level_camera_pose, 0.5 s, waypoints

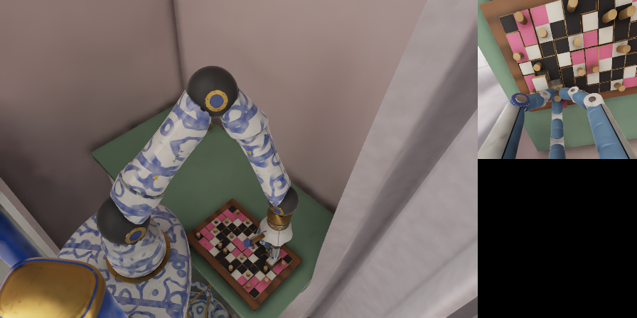R 125 959 464, -1 100 0, -4 0 100, 7, tips 0 -12 146, 10 6 146, -10 5 146. Base. Camera 1784, 2 77 64, 100 -3 0
R531740366499600500496500600007t500500500i500500500m500500500 B500500500

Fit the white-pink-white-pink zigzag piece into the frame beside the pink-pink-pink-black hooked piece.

R531743366500600500496500600000t500508496i491495495m509494495
